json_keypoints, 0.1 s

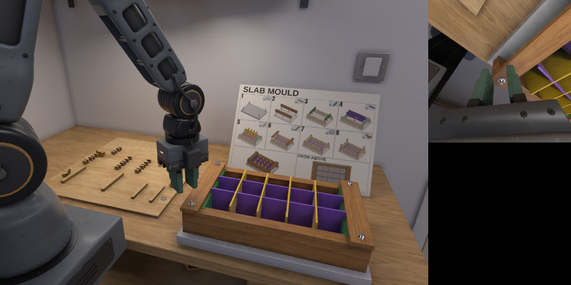R 306 -178 132, 0 0 -100, 79 -61 0, 25. Base. Camera -201 -400 463, 88 27 -39, 30 -96 1
{"arm": {"points": [305.9, -177.4, 252.2, 287.9, -164.3, 132.2, 323.5, -191.6, 132.3]}, "base": [0.0, 0.0, 0.000]}

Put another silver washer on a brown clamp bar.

{"arm": {"points": [311.9, -171.5, 249.2, 296.8, -154.7, 129.2, 327.4, -187.5, 129.1]}}
